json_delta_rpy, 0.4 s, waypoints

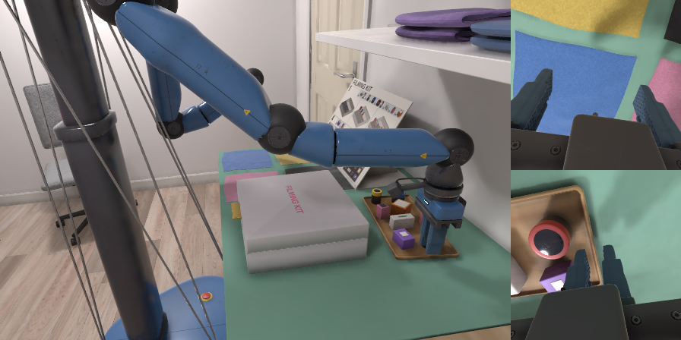R 643 -342 44, 0 0 -100, -12 -99 0, 18. L 371 289 92, 10 0 -99, 0 -100 0, 94. Base. Camera 228 -870 517, 8 90 -43, 99 -12 -6

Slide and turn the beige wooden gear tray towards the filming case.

{"right": {"position": {"x": -1.7, "y": 1.9, "z": -27.7}, "rotation": {"roll": 0.0, "pitch": -0.1, "yaw": 0.0}}, "left": {"position": {"x": -0.3, "y": 0.0, "z": 0.2}}}
